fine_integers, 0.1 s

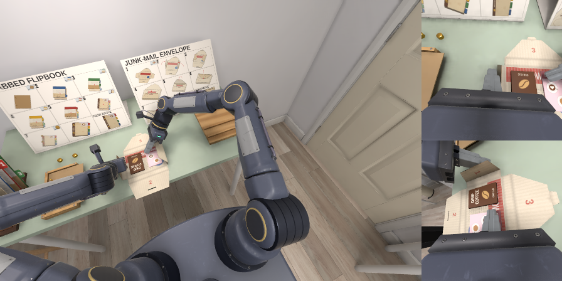R 531 64 22, -27 65 -71, 94 1 -35, 0. L 523 202 27, 70 4 -71, -1 -100 -6, 0. Base. Camera 39 -28 702, 52 -22 -82, -39 -92 0
53113,6427,2202,-17838,-15861,-3153,0,52273,20208,2682,-28554,431,-11737,0,0,0,0

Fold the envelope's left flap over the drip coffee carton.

53073,6520,1632,-17922,-15889,-3139,0,52320,20370,1630,-29099,191,-11986,0,0,3,0
